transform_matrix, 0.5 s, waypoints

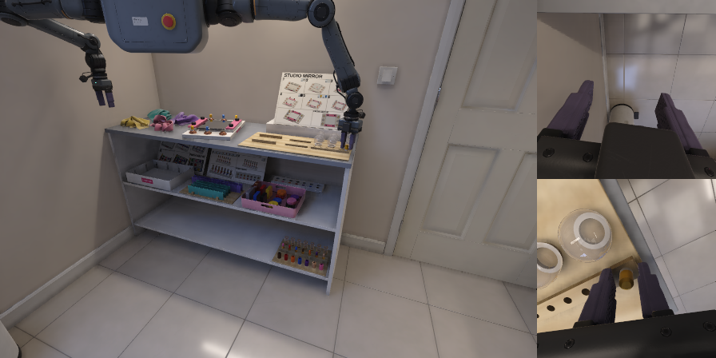R 24 -763 859, -1 0 -100, -64 -77 0, 29. L 301 450 992, 0 0 -100, -53 -85 0, 76. Base. Camera -1108 -374 1239, 90 -2 -44, -2 -100 1
right matrix: 0.772 -0.636 -0.006 0.024 -0.636 -0.772 0.000 -0.763 -0.005 0.004 -1.000 0.859; gripper: 0.029
left matrix: 0.846 -0.532 0.002 0.301 -0.532 -0.846 0.002 0.450 0.001 -0.002 -1.000 0.992; gripper: 0.076
base: 0.000 0.000 0.000

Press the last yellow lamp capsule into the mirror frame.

right matrix: 0.770 -0.638 -0.004 0.023 -0.638 -0.770 0.002 -0.762 -0.004 0.001 -1.000 0.854; gripper: 0.000
left matrix: 0.846 -0.532 0.001 0.301 -0.532 -0.846 0.001 0.450 0.001 -0.002 -1.000 0.991
